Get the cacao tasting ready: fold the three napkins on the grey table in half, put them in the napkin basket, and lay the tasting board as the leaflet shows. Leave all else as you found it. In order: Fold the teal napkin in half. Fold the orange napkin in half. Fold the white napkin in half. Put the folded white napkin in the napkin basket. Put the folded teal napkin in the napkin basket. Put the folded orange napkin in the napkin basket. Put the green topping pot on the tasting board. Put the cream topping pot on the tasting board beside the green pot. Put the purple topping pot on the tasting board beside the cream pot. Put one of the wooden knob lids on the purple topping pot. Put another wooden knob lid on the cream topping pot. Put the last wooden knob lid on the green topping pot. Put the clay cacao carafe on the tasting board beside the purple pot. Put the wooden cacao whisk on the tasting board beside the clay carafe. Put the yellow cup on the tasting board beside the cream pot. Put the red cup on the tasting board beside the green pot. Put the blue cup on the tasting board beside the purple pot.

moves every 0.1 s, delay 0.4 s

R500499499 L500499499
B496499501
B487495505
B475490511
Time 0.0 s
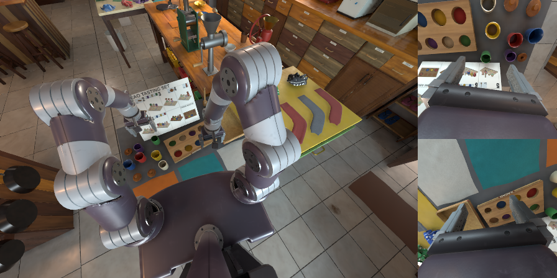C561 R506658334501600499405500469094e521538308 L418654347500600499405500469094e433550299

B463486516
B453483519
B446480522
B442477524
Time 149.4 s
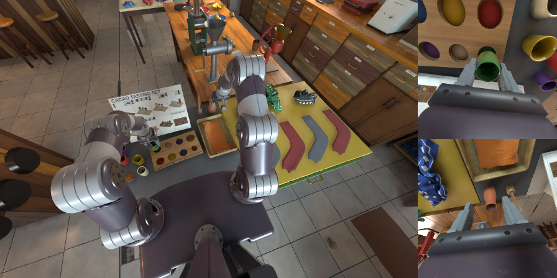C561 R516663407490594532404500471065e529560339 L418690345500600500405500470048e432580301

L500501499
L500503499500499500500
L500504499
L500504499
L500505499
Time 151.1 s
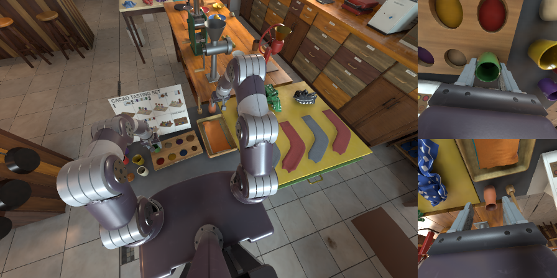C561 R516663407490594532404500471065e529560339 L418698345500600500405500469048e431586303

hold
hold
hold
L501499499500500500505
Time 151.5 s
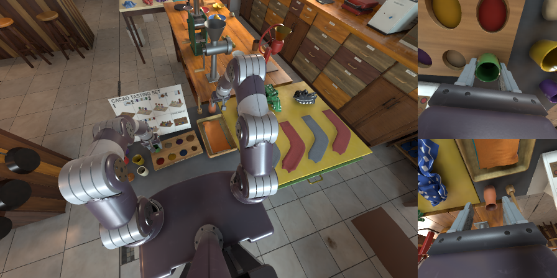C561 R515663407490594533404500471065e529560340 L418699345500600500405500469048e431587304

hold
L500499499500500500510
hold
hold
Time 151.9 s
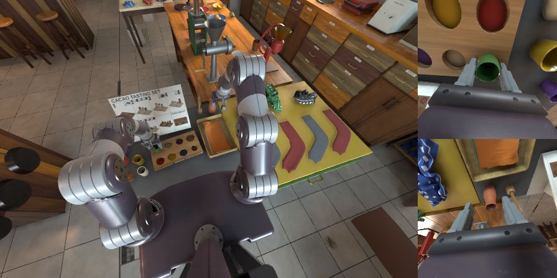C561 R516663407490594532404500471065e529560339 L418699345500600500405500469048e431587304

hold
L500490499
L500480497500501500500
L497475491
L494475482
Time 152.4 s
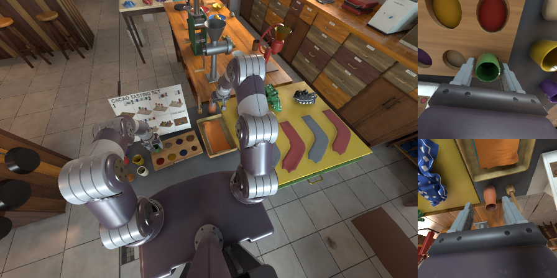C561 R516663407490594532404500471065e529560339 L418699345500600500405500469058e431587304

L490479474
L487486467499500499504
L485493463
L484498462499500500505
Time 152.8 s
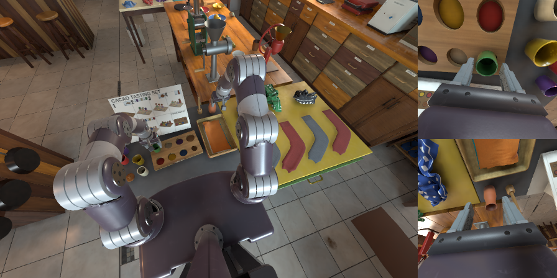C561 R516664407490594532404500471065e529560339 L417692342500600500405500470058e431579299

L484500461
L485501462
L487505466
L489508471
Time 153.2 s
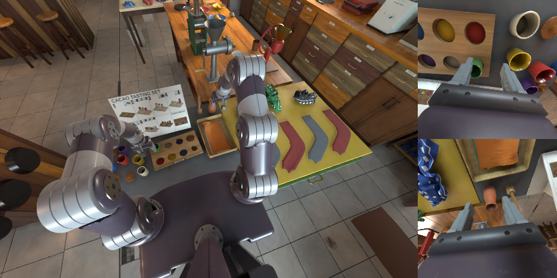C561 R516663407490594532404500471065e529560340 L412687329501600500405501470065e428572291

L492508478
L494506485
L497503492
hold
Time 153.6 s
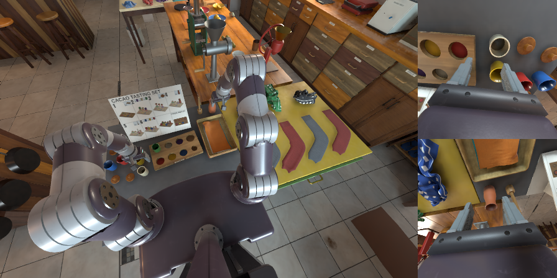C561 R516663407490594532404500471065e529560340 L406688315501600500405501470065e424570285

hold
L501499499
L501500498
L501504498
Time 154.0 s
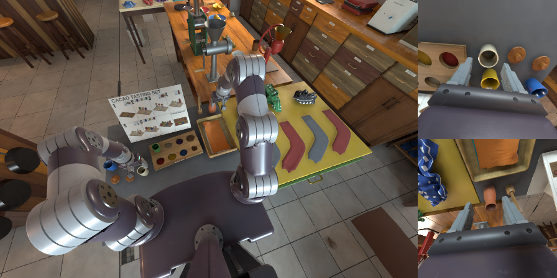C561 R516663407490594532404500471065e529560340 L404690309501600500405501470065e423571283

L500508497500500501497
L500513497
L501516497501500501497
L501518498
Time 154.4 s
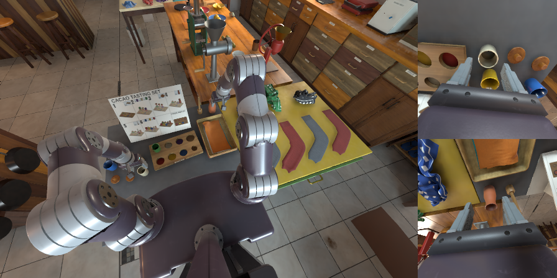C561 R516663407490594532404500471065e529560340 L404691309501600500405500470065e423572284

L501517498500500500500
L501513498
L500508499
hold
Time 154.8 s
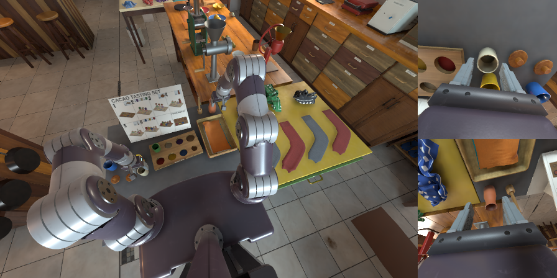C561 R516663407490594532404500471065e529560340 L405697308500600500405500470059e421577285

L500500499
hold
hold
L500499500500500500495
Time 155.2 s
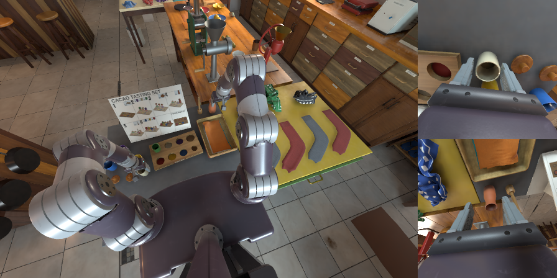C561 R516663407490594532404500471065e529560340 L405702308500600499405500470059e420580287

hold
L501499499500500500495
hold
L500500499501500500495
hold
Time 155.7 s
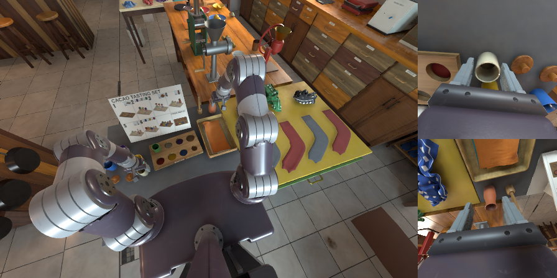C561 R516663407490594532404500471065e529560340 L404702308500600500405500470054e420580287

hold
hold
L500492499500500500495
L500483499
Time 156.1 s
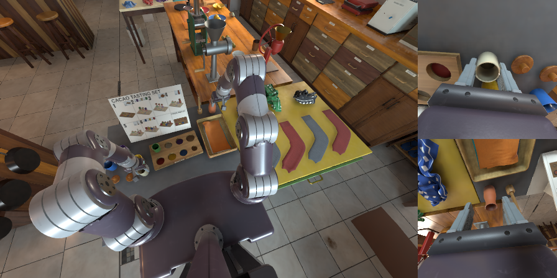C561 R516663407490594532404500471065e529560340 L404702308500600500405500470048e420580287

L501474499e509481490
L502469500
L506471506499500500500
L511477513
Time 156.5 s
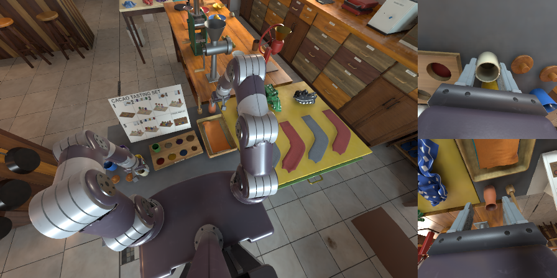C561 R516664407490594532404500471065e529560340 L405700308500600500405500470048e421577285

L515484520
L518489524
L519493526
L520497527
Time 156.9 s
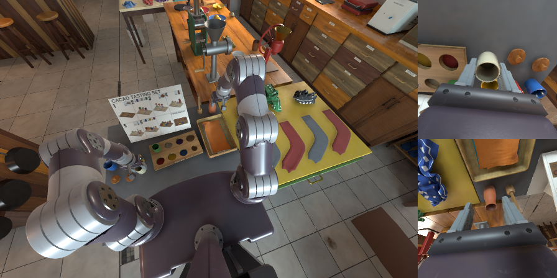C561 R516663407490594533404500471065e529560340 L406689310499600500405499470048e426569283

L521499527
L521499527
L521499527
L521499528
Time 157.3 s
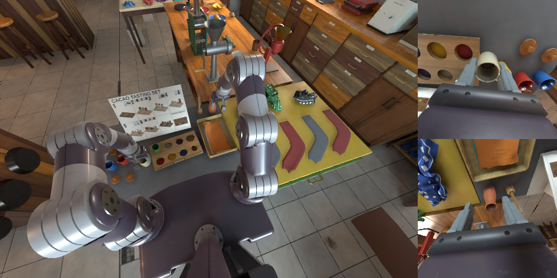C561 R516664407490594532404500471065e529560340 L413685320499600499405499470048e431569288

L521500528
L521500528
L520502527
L519504525
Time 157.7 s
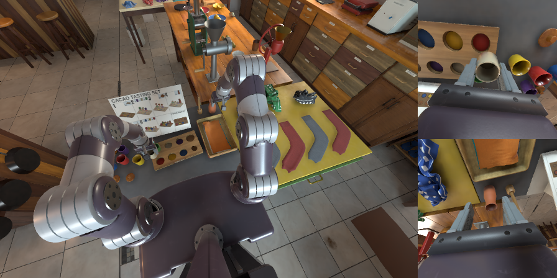C561 R516664407490594533404500471065e529560340 L421685332499600499405499470048e435572294

L517508522
L514511518
L510510513
L507507508
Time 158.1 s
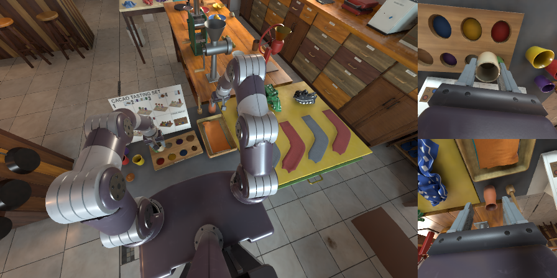C561 R516664407490594533404500471065e529560339 L430686344499600499405499470048e439576301

L504503504
hold
hold
hold
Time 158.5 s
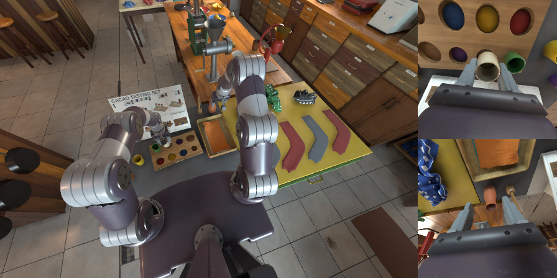C561 R516664407490594532404500471065e529560339 L435690351499600499405499470048e442581305

hold
hold
L499499498
hold
hold
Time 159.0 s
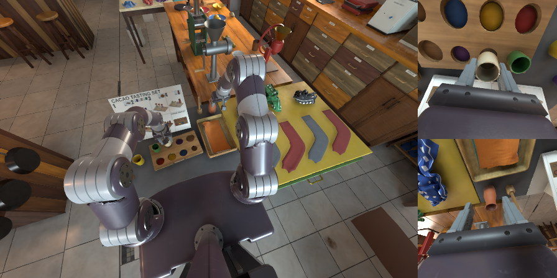C561 R516664407490594532404500471065e529560339 L436690352500600499405499470048e442582306

hold
L500500499
L499503499
L499504499
L499505499
L500505498
L500504498501500500500
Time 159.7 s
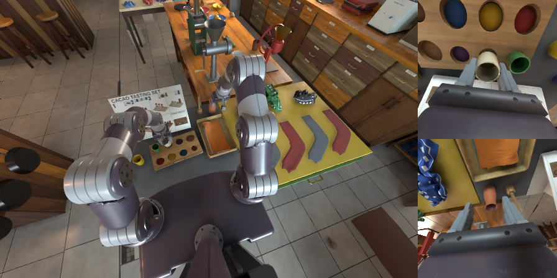C561 R516664407490594532404500471065e529560339 L435691352500600499405499470048e442582306

L499504499
L499504499
L500504499
L500505499
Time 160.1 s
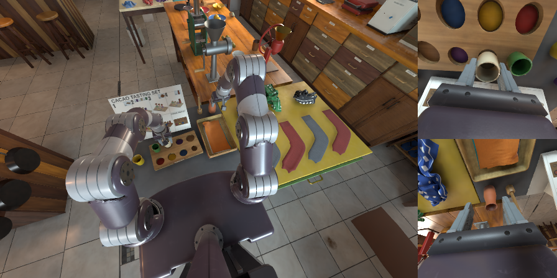C561 R516664407490594532404500471065e529560339 L435693352500600499405499470048e441584306

L500505499
L500504499
L500504499
L500505499
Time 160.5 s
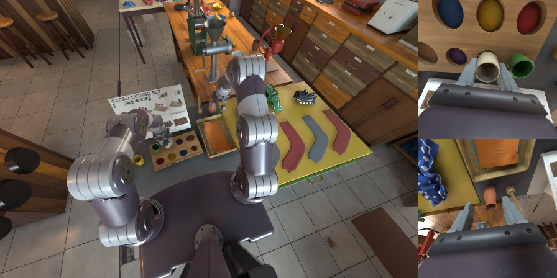C561 R516664407490594532404500471065e529560339 L435696352500600500405500470048e441585307

L500505499
L500504499
L500504499
L500499499
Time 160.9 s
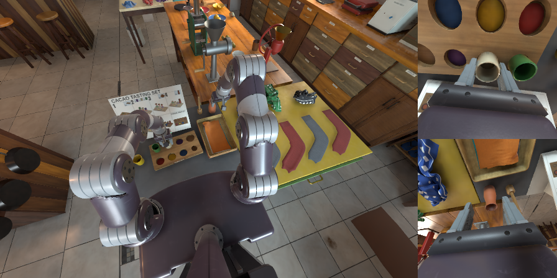C561 R516664407490594532404500471065e529560339 L435698352500600500405500470048e441587308

hold
hold
hold
hold
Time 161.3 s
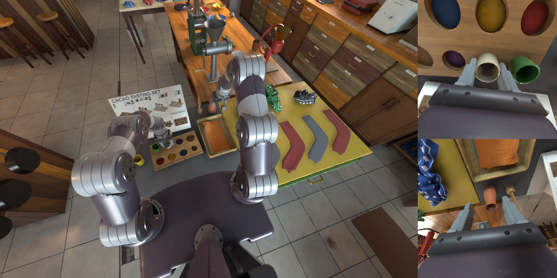C561 R515664407490594533404500471065e529560340 L435700352500600500405500470048e441588308

hold
L500499498500500500510
L500499498500500499507
hold
hold
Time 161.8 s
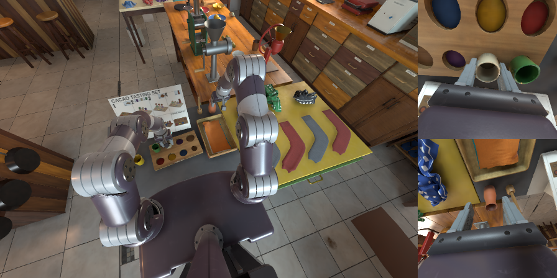C561 R516664407490594532404500471065e529560339 L435699352500600500405500470048e441588308

hold
hold
L500490499
L499481499
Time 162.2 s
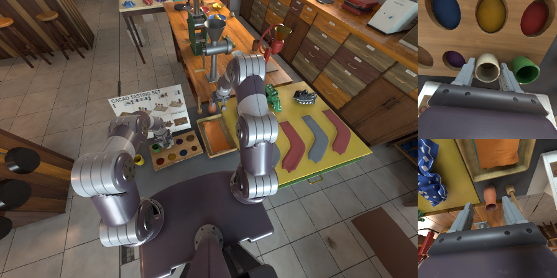C561 R516664407490594532404500471065e529560339 L435699352500600500405500470055e441588308

L493476499500500501500
L485476498
L474481496
L465487495
L461491494
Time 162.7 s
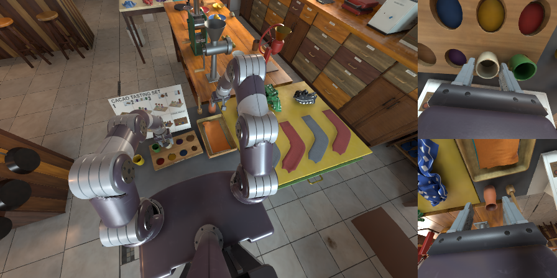C561 R516664407490594532404500471065e529560339 L435695352500600500405500470055e441583306

L460493494500499500503
L461496494
L461498494500500501503
L461499494
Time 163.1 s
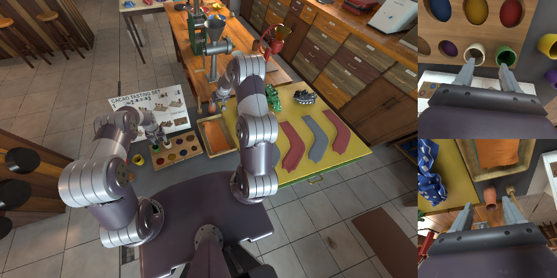C561 R515664407490594532404500471065e529560340 L423687351500600500405500470055e433579304

L460499495
L460499495
L461499494500500501504
L461499494
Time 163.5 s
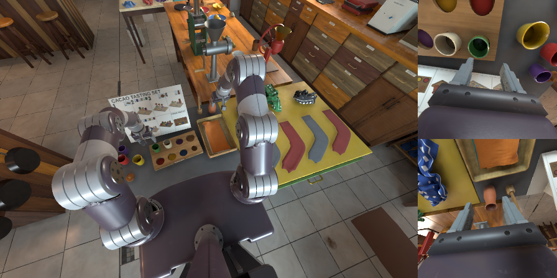C561 R516664407490594532404500471065e529560339 L406686348500600500405500470060e424580302

L461500494
L462502494
L463505495
L466507496
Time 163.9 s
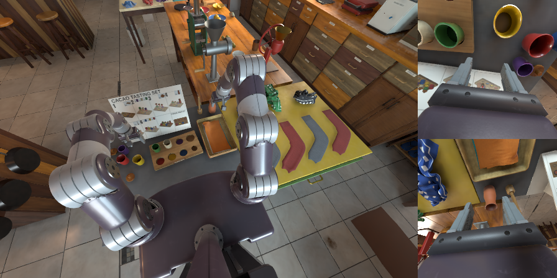C561 R516664407490594532404500471065e529560339 L389686346500600500405500470064e415583301

L471508496
L478506496e486512502
Re499500502 L485504497e490507503
hold
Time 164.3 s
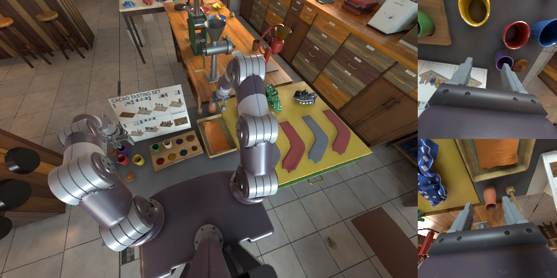C561 R516664407490594533404500471065e529560339 L373688344500600500405500470064e407589300

L499501499
hold
L501499499500500500500
hold
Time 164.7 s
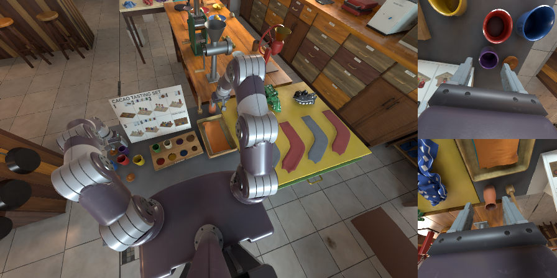C561 R516664407490594533404500471065e529560340 L365692342500600500405500470064e402593300

hold
L501503499
L502508499500500500497
L502513499
L502516500500500500497
L501517499
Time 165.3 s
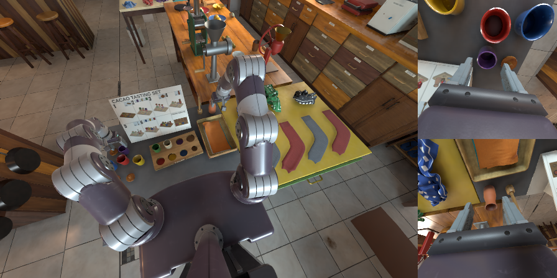C561 R516664407490594532404500471065e529560340 L364692343500600500405500470064e402594300

L501516499
L501512499
L501508499
hold
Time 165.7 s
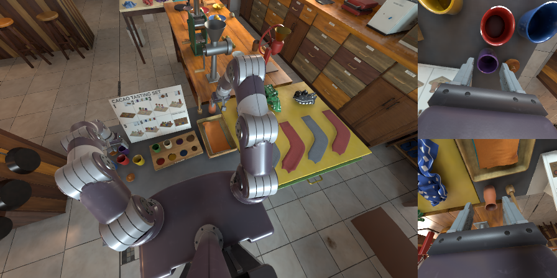C561 R516664407490594532404500471065e529560340 L365698343500600500405500470059e402599301

hold
hold
hold
hold
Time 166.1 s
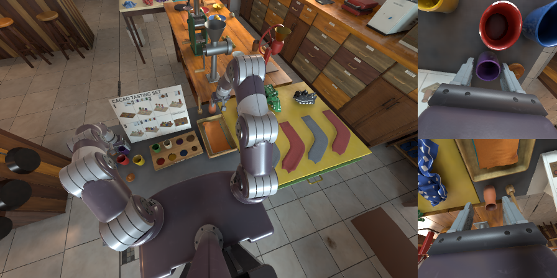C561 R516664407490594532404500471065e529560340 L365703342500600500405500470059e401603302

hold
L501499500
L502499500
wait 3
L500499499500500500495
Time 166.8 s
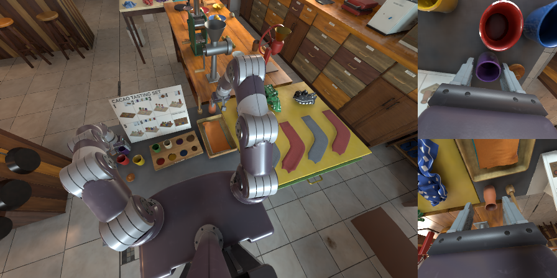C561 R516664407490594532404500471065e529560340 L365703343500600500405500470059e401603302

hold
L501499499500500500495
L501498499
L501498499500500500495
hold
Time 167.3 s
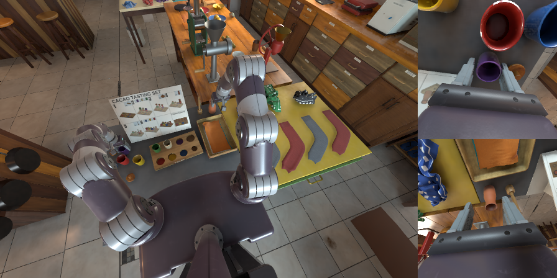C561 R516664407490594532404500471065e529560340 L365703343500600500405500470054e401603302

L501499499500500500495
hold
hold
hold
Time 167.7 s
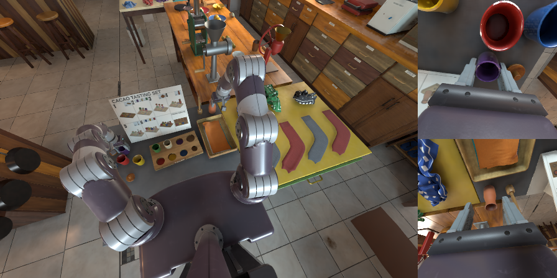C561 R516664407490594532404500471065e529560340 L365703343500600500405500470048e401603302

L501491499
L501482499
L501472499
L502466499
L506465500
L513470501
L521478503
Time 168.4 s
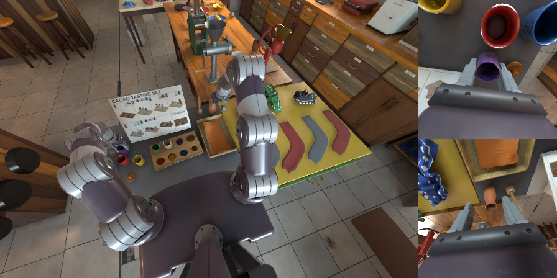C561 R516664407490594532404500471065e529560340 L365697343500600500405500470048e402597301

L529486505
L534492505
L536497505
L536499505
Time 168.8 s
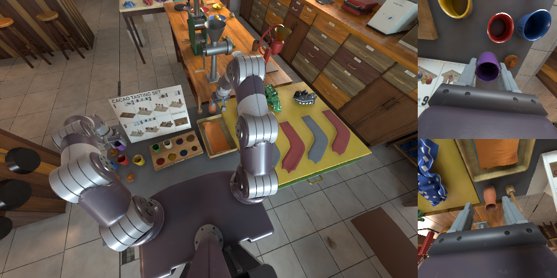C561 R516664407490594532404500471065e529560340 L370685344500600500405500470047e406586300

L536499506
L535499505
L535499506
L536499505
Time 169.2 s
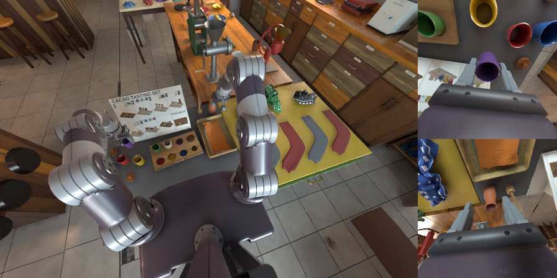C561 R516664407490594532404500471065e529560340 L384683346500600500405500470047e414581302

L535499505
L535499505
L535499505
L535498506
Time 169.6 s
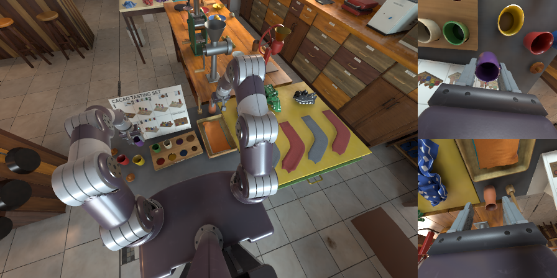C561 R516664407490594532404500471065e529560340 L401683350500600500405499470047e422578304

L535499506
L535499505
L535499505
L535499505
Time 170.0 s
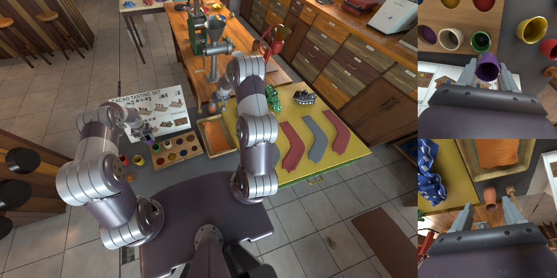C561 R516664407490594532404500471065e529560340 L414683352500600499405499470047e430576306

L535499505
L535499505
L535499505
L533501505
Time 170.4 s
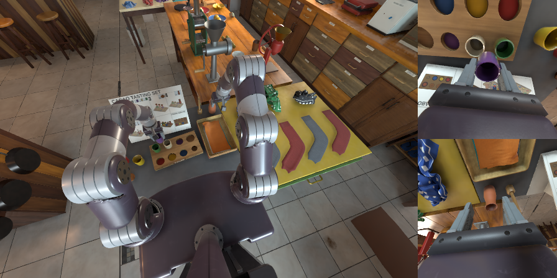C561 R516664407490594532404500471065e529560340 L429683355499600499405499470047e438576307

L531504505e517509503
Re500503499 L524511503e513514503
L516516502
L510515501
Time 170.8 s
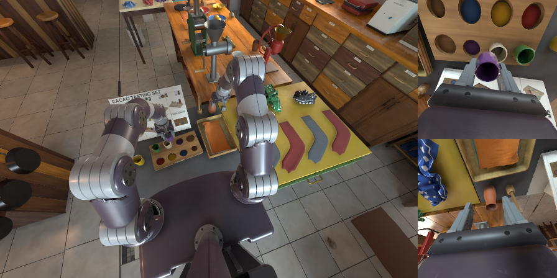C561 R515664407490594532404500471065e529560340 L444683358499600499405499470047e446576309

L506512500
L503506499501500500500
hold
hold
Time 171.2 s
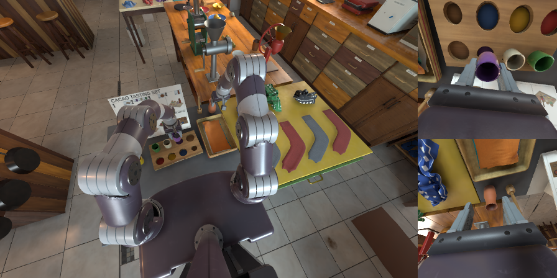C561 R515663407490594532404500471065e529559339 L451688359500600499405499470047e451581311

hold
hold
hold
L498499499
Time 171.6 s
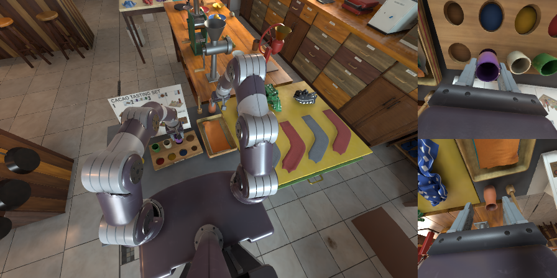C561 R515663407490594532404500471065e529560339 L452690359500600500405500470048e451582311

hold
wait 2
L500500499
L499503499
L499504499
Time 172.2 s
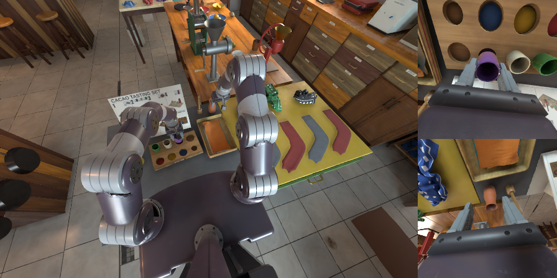C561 R516663407490594532404500471065e529560339 L452690359500600500405500470048e451582311

L499504500
L500504500
L500505499
L500505498
L499504498
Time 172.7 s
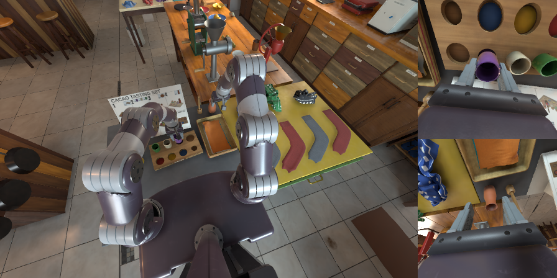C561 R515663407490594532404500471065e529560339 L452692359500600500405500470048e451584312

L499504499
L499504499
L500505499
L500505499
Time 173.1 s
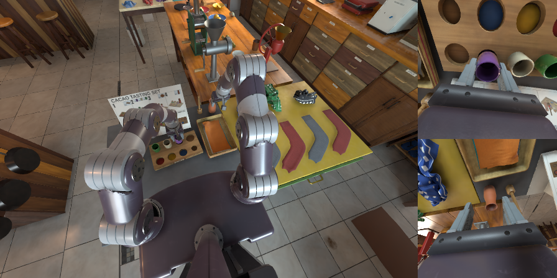C561 R515663407490594532404500471065e529560339 L452694360500600500405500470048e451585312

L500504499501501500500
L500504499
L500505498
L500504499
